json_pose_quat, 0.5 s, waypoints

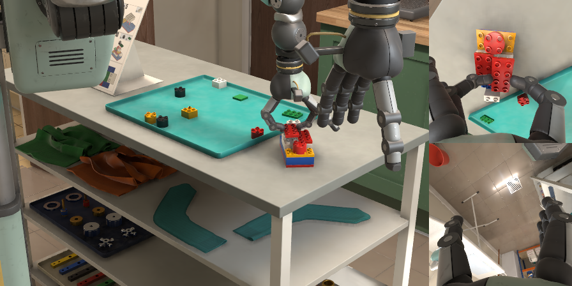R 383 -551 345, 0 0 -100, 0 100 0, 126, tips 0 -75 145, 23 74 147, 0 74 147, -23 74 147. L 566 103 66, 5 -1 -100, -96 26 -6, 25, tips 0 24 129, 23 -100 131, 0 -19 131, -23 -97 134. Base. Camera -42 -1297 702, 26 88 -40, 96 -29 -1
{"right": {"position": [0.383, -0.551, 0.345], "rotation": [0.001, 0.000, -1.000, -0.001], "gripper": 0.126, "thumb": [0.000, -0.075, 0.145], "index": [0.023, 0.074, 0.147], "middle": [0.000, 0.074, 0.147], "ring": [-0.023, 0.074, 0.147]}, "left": {"position": [0.566, 0.103, 0.066], "rotation": [0.017, -0.606, 0.795, -0.022], "gripper": 0.025, "thumb": [0.000, 0.024, 0.129], "index": [0.023, -0.100, 0.131], "middle": [0.000, -0.019, 0.131], "ring": [-0.023, -0.097, 0.134]}, "base": [0.000, 0.000, 0.000]}

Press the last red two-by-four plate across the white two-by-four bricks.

{"left": {"position": [0.565, 0.104, 0.062], "rotation": [0.039, -0.606, 0.792, -0.053], "gripper": 0.023, "thumb": [0.000, 0.022, 0.128], "index": [0.023, -0.099, 0.132], "middle": [0.000, -0.017, 0.130], "ring": [-0.023, -0.101, 0.131]}}
